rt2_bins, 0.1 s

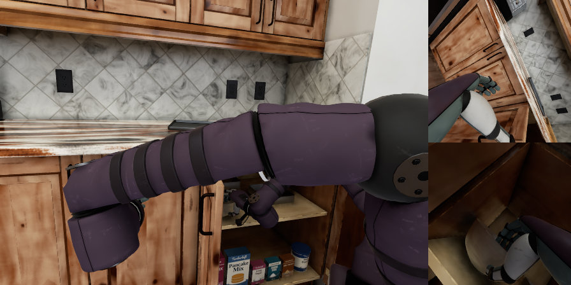R 624 -382 83, 59 -46 -67, 63 -26 73, 44, tips 15 10 140, 21 69 140, 4 69 140, -12 70 136, -27 74 121. L 573 158 386, -9 -100 1, -93 8 37, 114, tips 15 24 137, 21 -109 141, 4 -109 141, -13 -110 136, -28 -111 118. Camera 227 598 610, 43 -88 -21, -89 -45 5

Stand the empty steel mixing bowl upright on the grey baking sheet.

0 128 128 127 128 128 128 173 128 130 128 128 127 128 128 127 128 128 127 128 128 127 128 128 128 128 128 128 128 0 128 128 128 128 128 128 128 128 128 128 128 128 128 128 128
